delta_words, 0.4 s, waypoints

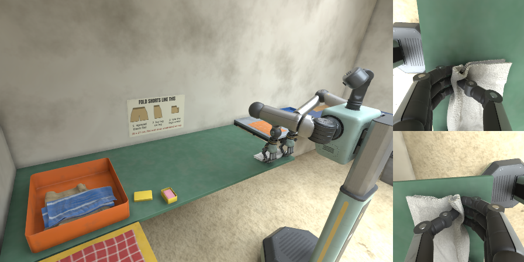R 750 814 1448, -5 100 6, 54 8 -84, 6, tips 0 -8 139, 23 12 144, 0 16 144, -23 12 144. L 581 814 1342, -4 100 6, -53 -7 85, 5, tips 0 7 139, 23 -12 144, 0 -16 145, -23 -13 144. Base. Camera 830, 3 42 91, 100 -7 0

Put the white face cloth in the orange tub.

R left 3 down 1 away 5 close 6t500507499i500495500m500491499r500494500 L left 3 down 2 away 4 tipaway 0 close 5t500499502i500502501m500505500r500503501 B500500500
